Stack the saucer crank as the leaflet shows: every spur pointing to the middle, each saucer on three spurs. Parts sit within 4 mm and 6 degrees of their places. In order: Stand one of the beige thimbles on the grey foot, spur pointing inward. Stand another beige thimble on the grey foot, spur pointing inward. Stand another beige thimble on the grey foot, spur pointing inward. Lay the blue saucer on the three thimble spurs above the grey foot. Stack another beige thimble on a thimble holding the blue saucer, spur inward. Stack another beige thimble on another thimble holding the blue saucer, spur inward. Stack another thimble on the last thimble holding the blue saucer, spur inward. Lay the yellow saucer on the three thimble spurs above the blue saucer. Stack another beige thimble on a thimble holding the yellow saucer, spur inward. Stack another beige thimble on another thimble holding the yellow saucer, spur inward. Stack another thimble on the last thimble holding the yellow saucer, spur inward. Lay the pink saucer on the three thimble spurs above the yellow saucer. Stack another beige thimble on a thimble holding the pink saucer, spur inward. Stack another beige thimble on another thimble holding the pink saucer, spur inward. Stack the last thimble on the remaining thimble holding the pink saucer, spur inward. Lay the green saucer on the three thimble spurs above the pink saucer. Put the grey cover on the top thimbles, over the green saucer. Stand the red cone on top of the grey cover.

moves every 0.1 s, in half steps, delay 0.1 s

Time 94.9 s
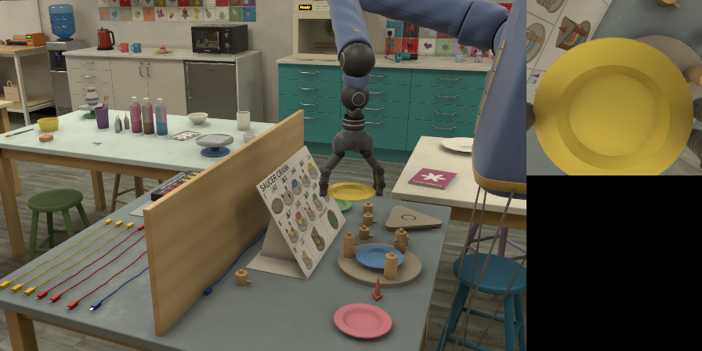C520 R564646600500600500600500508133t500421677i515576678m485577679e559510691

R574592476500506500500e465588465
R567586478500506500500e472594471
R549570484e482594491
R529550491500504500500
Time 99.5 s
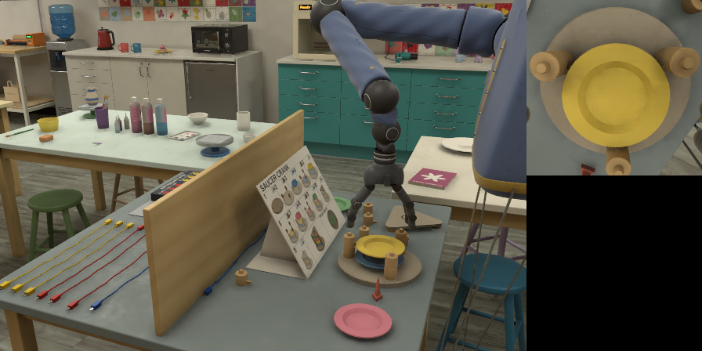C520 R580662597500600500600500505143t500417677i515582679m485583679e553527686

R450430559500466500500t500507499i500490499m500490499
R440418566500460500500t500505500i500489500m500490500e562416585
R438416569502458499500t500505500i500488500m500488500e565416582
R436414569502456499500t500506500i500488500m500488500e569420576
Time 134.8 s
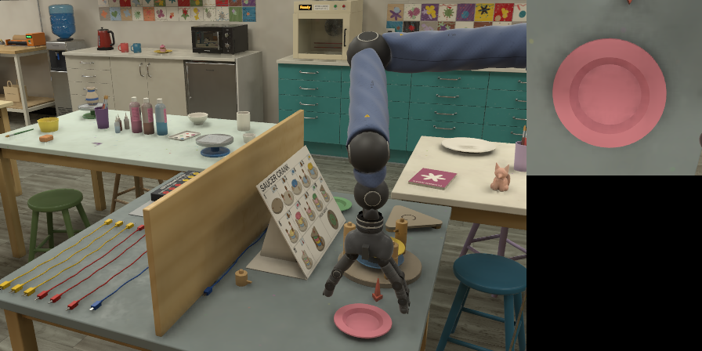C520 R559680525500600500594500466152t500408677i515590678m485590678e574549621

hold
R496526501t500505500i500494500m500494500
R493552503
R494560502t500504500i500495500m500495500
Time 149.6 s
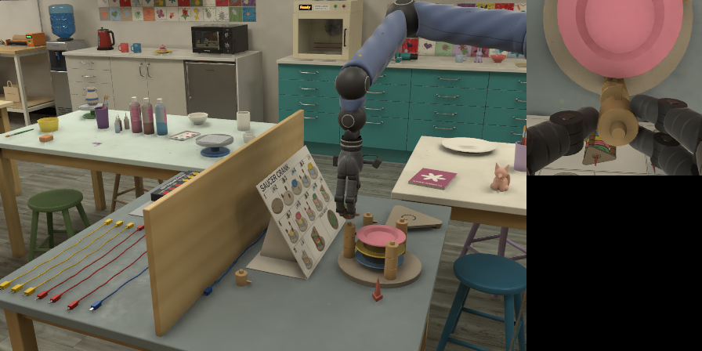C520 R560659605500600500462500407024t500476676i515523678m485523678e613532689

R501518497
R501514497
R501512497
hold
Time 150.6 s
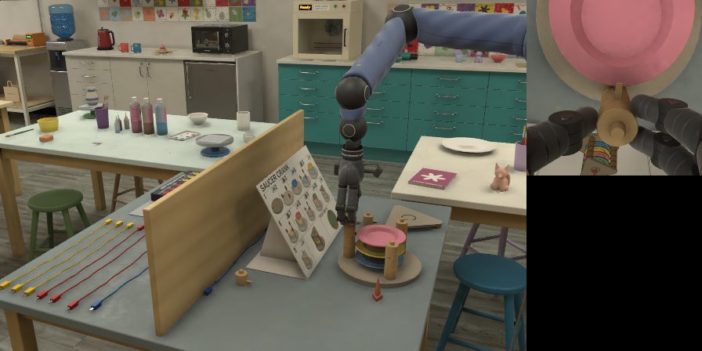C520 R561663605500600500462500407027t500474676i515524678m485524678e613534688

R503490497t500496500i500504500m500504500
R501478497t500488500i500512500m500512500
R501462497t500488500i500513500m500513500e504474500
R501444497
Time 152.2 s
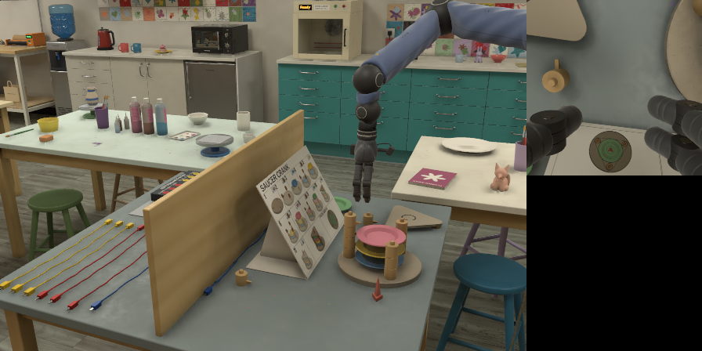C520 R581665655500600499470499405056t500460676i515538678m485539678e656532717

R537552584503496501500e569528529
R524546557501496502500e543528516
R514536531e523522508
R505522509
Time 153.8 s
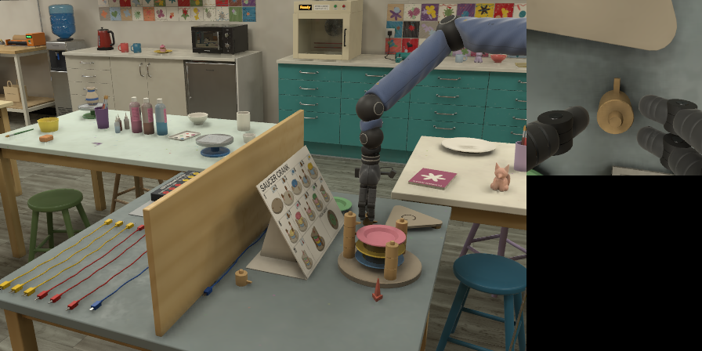C520 R587690671500600500472500404040t500468676i515529678m485531678e663545720

R503516497t500504500i500495500m500496500
R501506497t500504500i500495500m500496500
R501502497t500504500i500495500m500496500
Rt500504500i500495500m500496500
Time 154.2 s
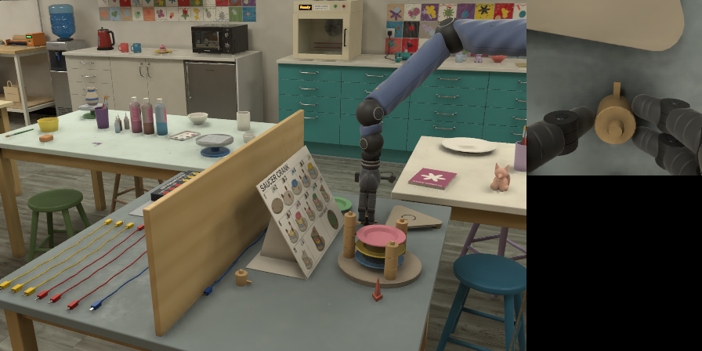C520 R587693671500600500472500404030t500473676i515524678m485526678e663547720

R501498497t500501500i500501500m500496500
Rt500499500i500501500m500496500
Rm500496500
Rm500496500
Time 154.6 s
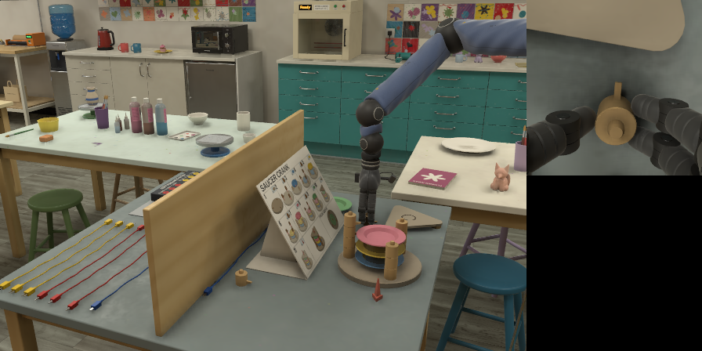C520 R587693671500600500472500404028t500472676i515524678m485522678e663547720

Rt500503500i500498500m500499500
Rt500506499i500495499m500498499
hold
R501494497t500506498i500495498m500496498
R501476497t500507498i500494498m500495499
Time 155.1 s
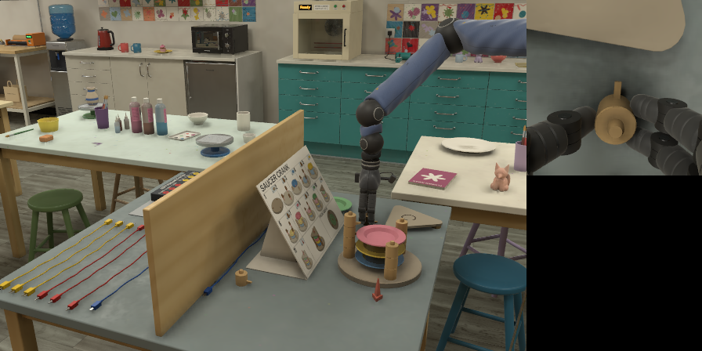C520 R587693671500600500472500404025t500474676i515523678m485520677e663547720

R500452496500498500500m500496499
R500424483500492500500t500508498i500493498m500495499
R500408468502482499500i500492498m500494498
R500412444502470499500t500509497i500491498m500493498e482454492
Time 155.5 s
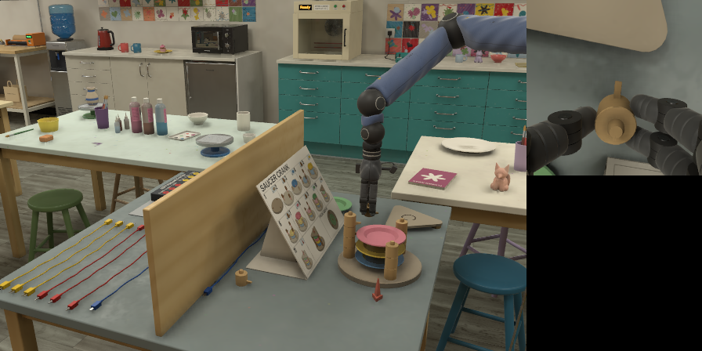C520 R587679668499600500479500402024t500475676i515523678m485520678e665540721

R500428423500458500500t500511496i500491497e464452484
R500444399499444498500i500490497m500492498
R498456385499434498500
R498464379502432499500
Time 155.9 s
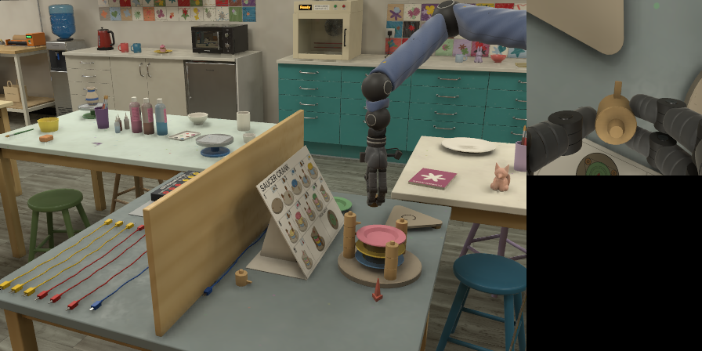C520 R587667648500600500517500402023t500475676i515522678m485519678e654532716

R500464378502432499500e414476456
R500464378499432498500e411472448
R500464378499430498500e412474444
R500464378497430499500e414476439
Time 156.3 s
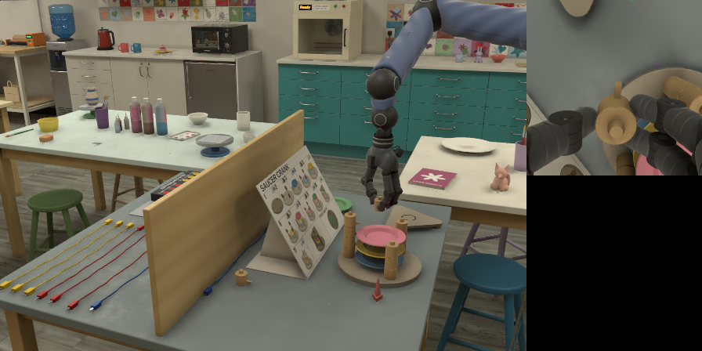C520 R586661625500600501558501419023t500475676i515522678m485519678e639527708

R500466378497432499500e417478436
R498466379500432500500e415478430
R500466378500432500500e413478418
R498466379500432500500e418474416
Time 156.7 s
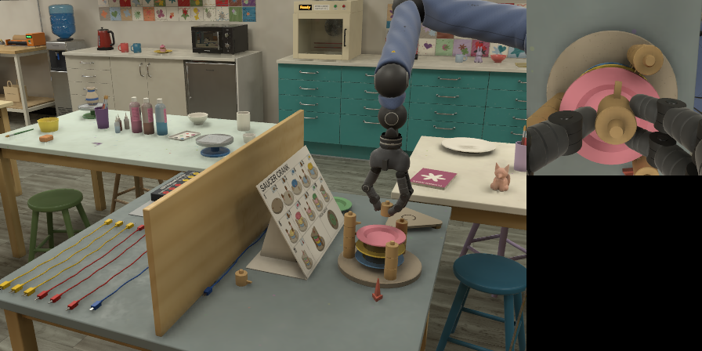C520 R586653596500600501593500464023t500475676i515522678m485519678e614520687

R499470380499434498500e424478414
R500480395499442498500e436488422
R501492414498450501500e450498431
R501508442498466501500
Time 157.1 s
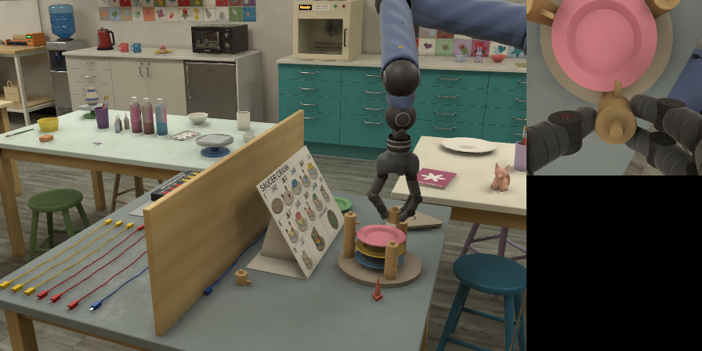C520 R585649574500600501600500508023t500475676i515522678m485519678e599516668

R502520467498482501500
R501514487
R500504496
R501498497500500500500
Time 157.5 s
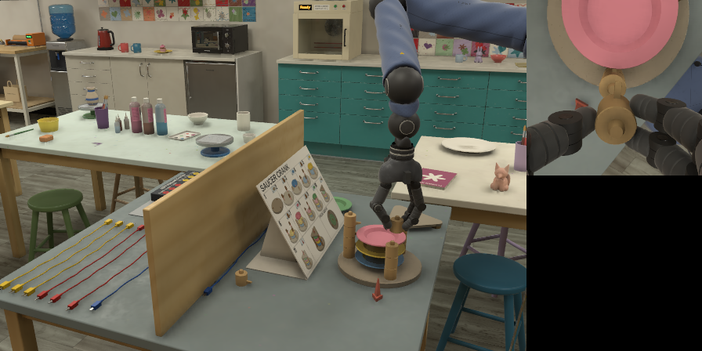C520 R585652570500600500599500516023t500475676i515522678m485519678e596519665

hold
hold
hold
R496512506
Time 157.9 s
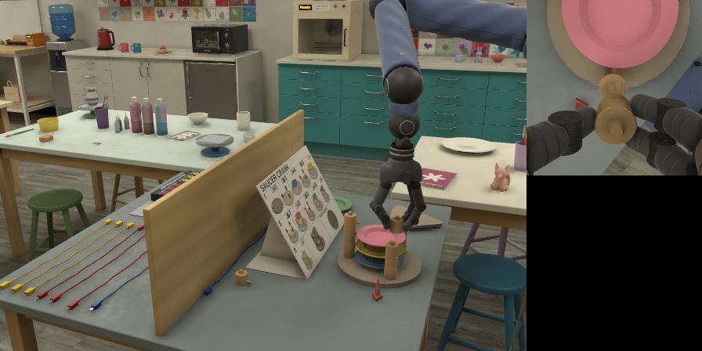C520 R585652570500600500599500516023t500475676i515522678m485519678e595519665

R492528512
R494534511
R498532505
R500526500
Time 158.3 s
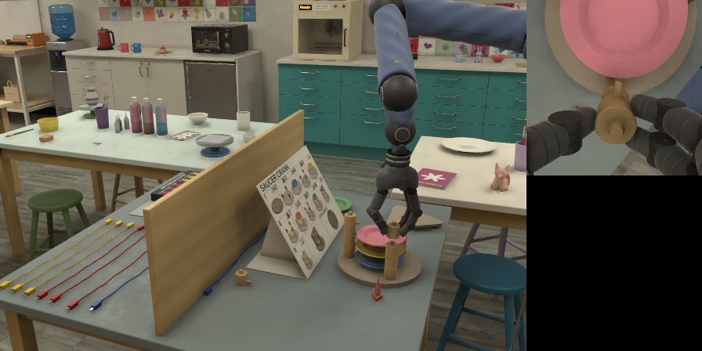C520 R584659572500600500599500516023t500475676i515522678m485519678e595524666

R501520497
R503514497
R503510497
R501504497
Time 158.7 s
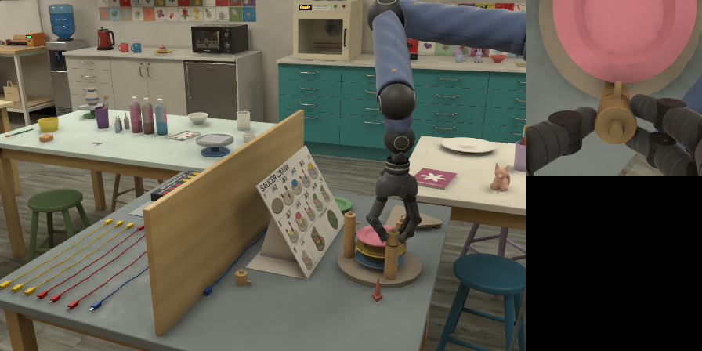C520 R584663572500600500599500516023t500475676i515522678m485519678e595528666

hold
hold
Rt500508498i500492498m500494498
Rt500503499i500497499m500498499
R501496497t500499500i500501500m500501500
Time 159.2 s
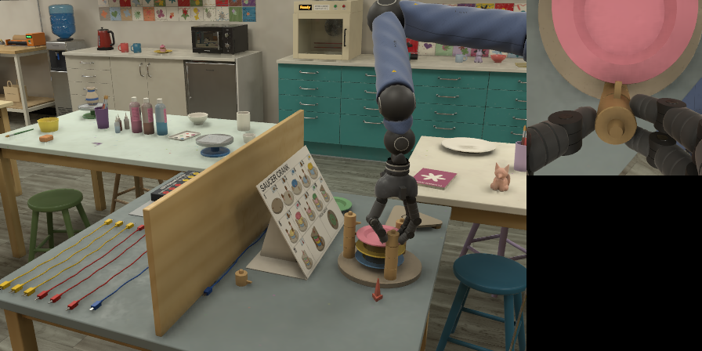C520 R584663572500600500599500516024t500475676i515522678m485519678e595528666

R501494497t500498500i500502500m500502500
Rt500497500i500503500m500503500
R501492497t500496500i500504500m500504500e503492501
R501478497t500489500i500512500m500515500e505480502
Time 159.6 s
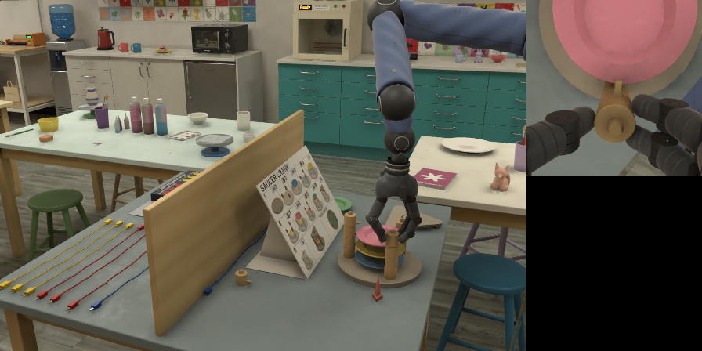C520 R584663572500600500599500516030t500471677i515525678m485522678e595527666

R501462497t500489500i500513500m500516500
R495454491500504500500
R484452480500510500500t500497500
R466462457500524500500
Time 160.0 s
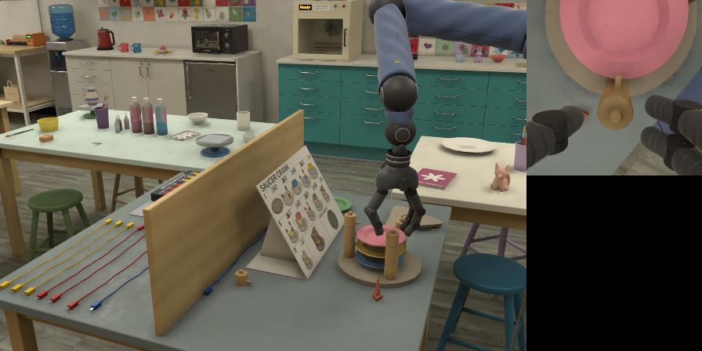C520 R583655571500600500599500514055t500460677i515538678m485537678e596520665

R445472435500536500500
R428484419502546499500e455502427
R417492412502554499500e452510420
R405498421500560500500e459518426
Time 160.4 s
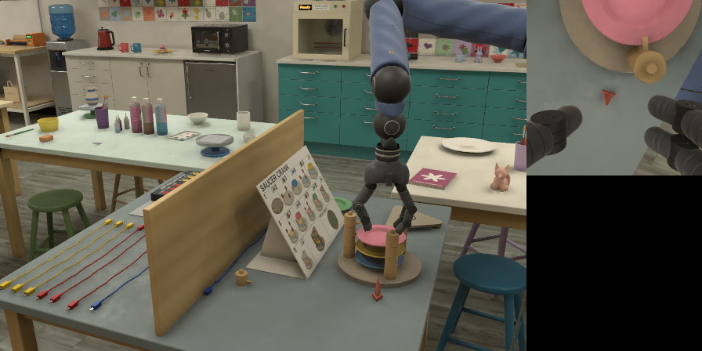C520 R570650557500600500599500485056t500460677i515539678m485538678e587520650

R396498437499564503500
R387498458499566503500
R383498470501566502500e477506447
R381498480501566502500e479488440
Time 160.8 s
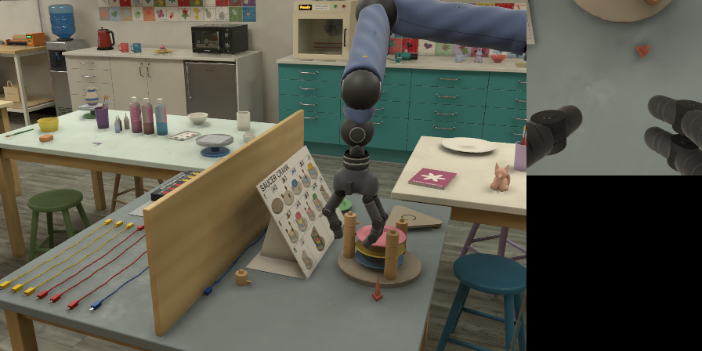C520 R550650546501600500584499446056t500460677i515539678m485538678e582524641

R378498483501566502500e480500443
R377498492501564502500
R378500500501564504500
R378502506501566504500
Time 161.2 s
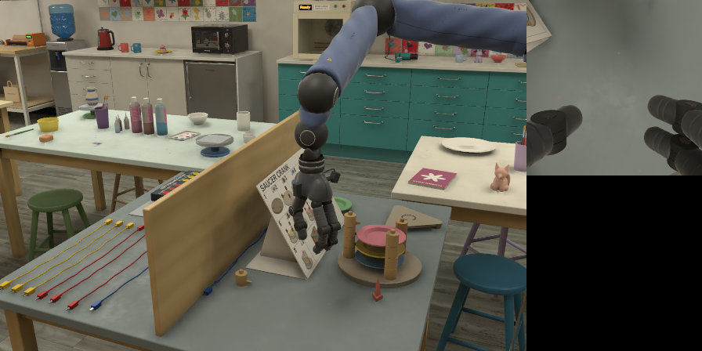C520 R521650543502600500544499410056t500460677i515539678m485538678e576526625

R380506512501566504500e482524443
R384512521501564504500e484514436
R389516530501564504500e485530439
R411526541501556504500e489546461
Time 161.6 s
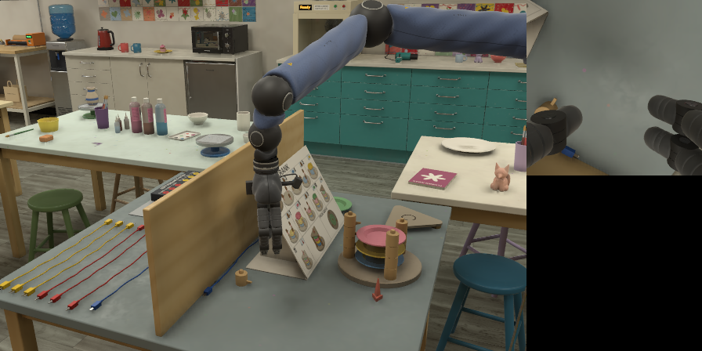C520 R495652547501600500497500400056t500460677i515539678m485538678e572531612

R432532556501546504500
R461544571501534502500
R484554581501526502500
R499566586501520504500
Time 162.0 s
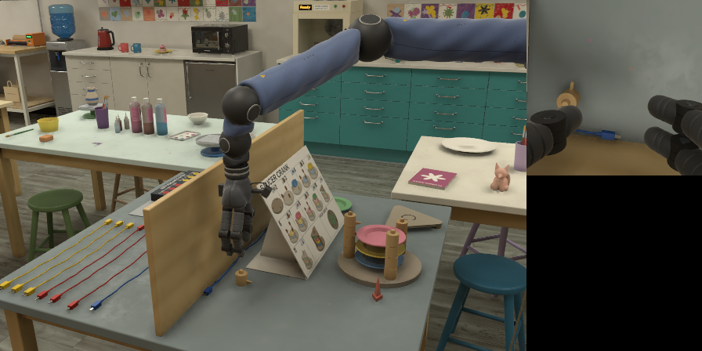C520 R482660559501600500466500406056t500460677i515539678m485538678e572541612

R503570580501516504500
R505562556501512502500
R502544527
R503522507
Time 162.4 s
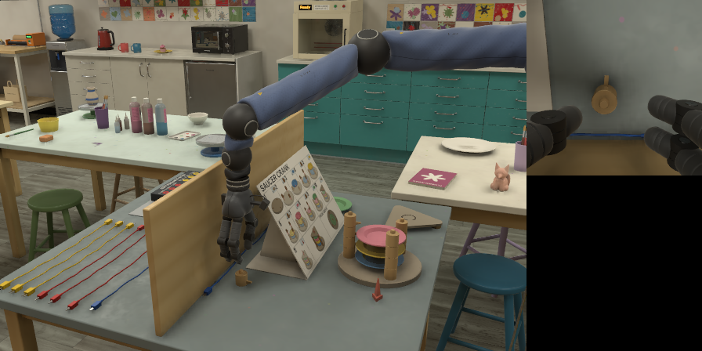C520 R482673573500600500456500410056t500460677i515539678m485538678e573548620

R502506499
hold
hold
R500520504500502500500t500505500i500494500m500495500
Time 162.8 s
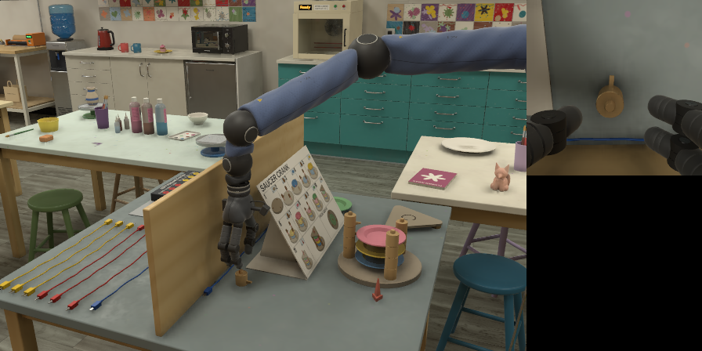C520 R482676574500600500455500410056t500460677i515539678m485538678e574551620

R499542509e497530480
R499552509500502500500t500505500i500494500m500495500
R498546505t500505500i500494500m500495500
R501542502t500505500i500494500m500495500
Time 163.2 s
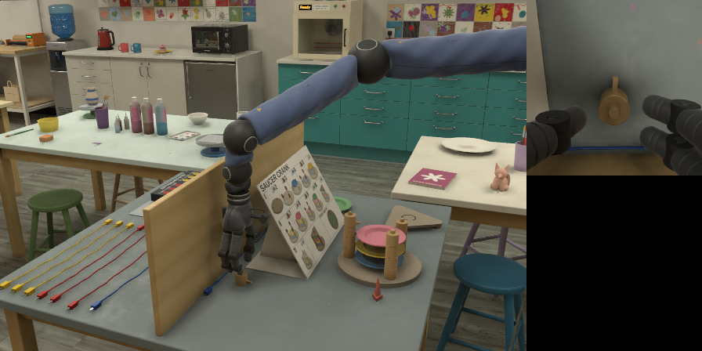C520 R482685576500600500454500411045t500465677i515533678m485533678e574557618

R503532497t500505500i500494500m500495500
R501520497t500505500i500494500m500495500
R503514497t500505500i500494500m500495500
R504508499t500505500i500494500m500495500
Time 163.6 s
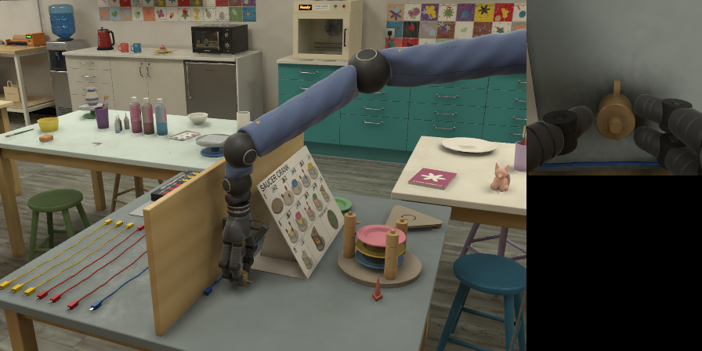C520 R482692576500600500454500411032t500472677i515525678m485527678e574561616

R502504499t500505500i500494500m500495500
Rt500499500i500499500m500495500
Rt500502499i500497499m500499500
Rt500508498i500494498m500497499
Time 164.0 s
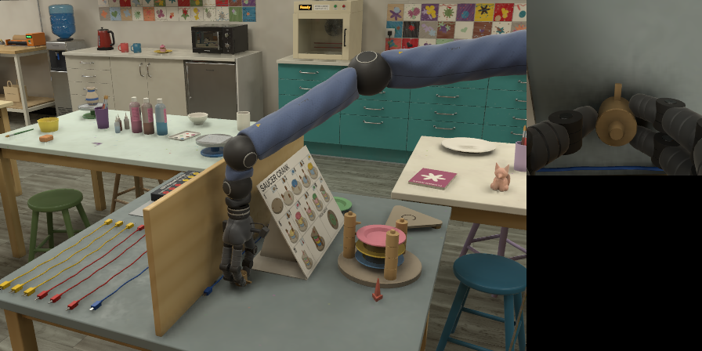C520 R482693577500600500454500411026t500474677i515522679m485523678e574561616

Rt500511496i500493497m500496498
Rt500510497m500495498
Ri500492497m500494498
Ri500492498
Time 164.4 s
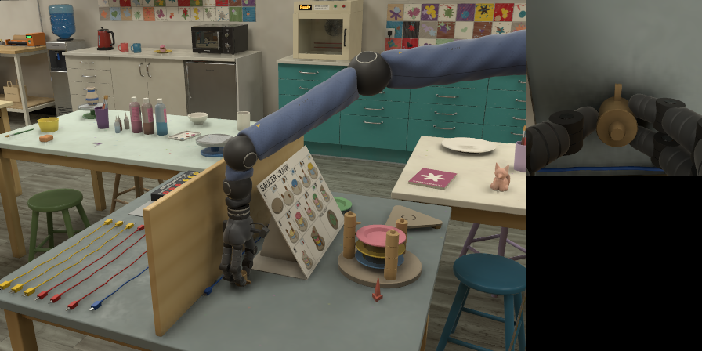C520 R482693577500600500454500411024t500476676i515522678m485523678e574562616

hold
R503494497
R502482493
R501466487500498500500
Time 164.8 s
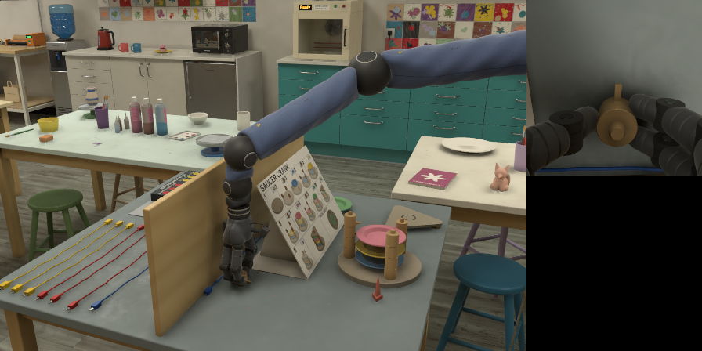C520 R482692576500600500454500411024t500476676i515521678m485523678e574561616

R509446469500486500500
R521430453500472500500
R541420452500450500500t500510497i500491497m500493498e499428513
R561422459500432500500t500511497i500490497m500492498e502414527
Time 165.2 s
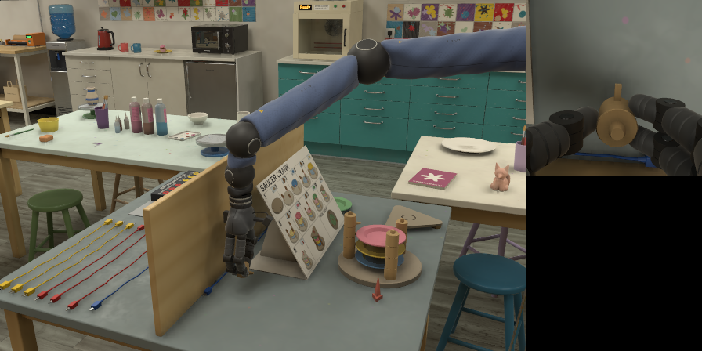C520 R486679568499600500474500403024t500476676i515521678m485523678e573549619

R574426469500420500500t500512496m500491497
R582432479499414498500i500489496
R583442494501410497500
R582444502501408497500e519416533
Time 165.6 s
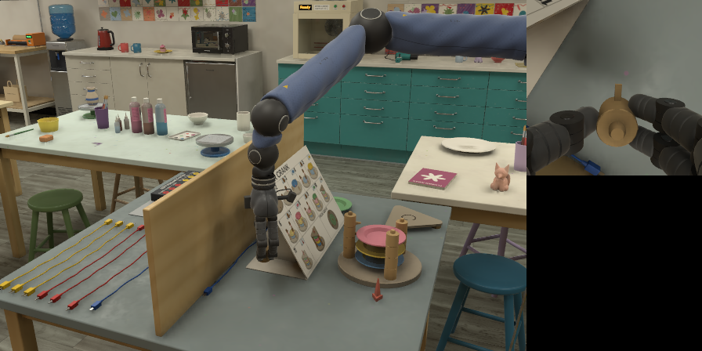C520 R502664563499600501535501406023t500476676i515521678m485523678e576530628

R582448511499406496500e523412532
R582450518499406496500
R580454525499404498500
R579458527501404497500
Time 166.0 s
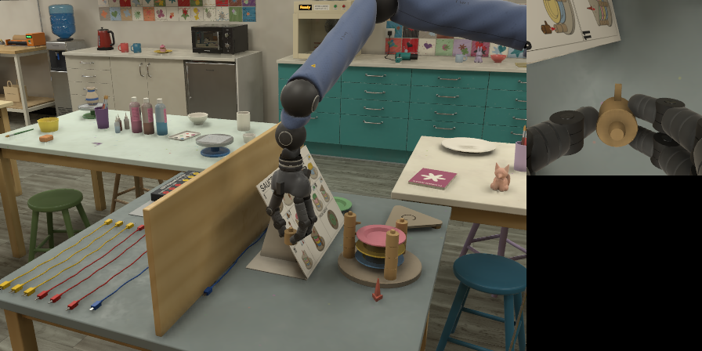C520 R517655566499600500582501443023t500476676i515521678m485523678e581515634

R578460534501404497500e533422526
R576460535499406498500e537422524
R579462538499406498500e541426527
R582468539501406497500e541440534
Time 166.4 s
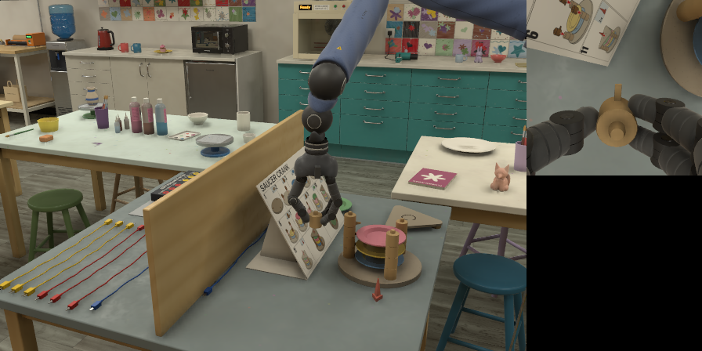C520 R536646574499600500598501519023t500476676i515521678m485523678e591493642

R582472541501408497500e541470557
R586476544499410498500e545496577
R591480546499410498500e548498580
R593484548501412497500e548484563
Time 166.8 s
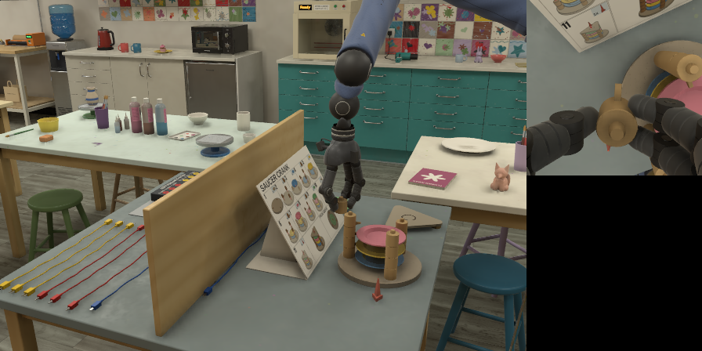C520 R554641584499600500564501576023t500476676i515521678m485523678e601487657

R593488548501416497500e549500571
R596494549501418497500e554508578
R598502554501420497500
R598504554501422497500
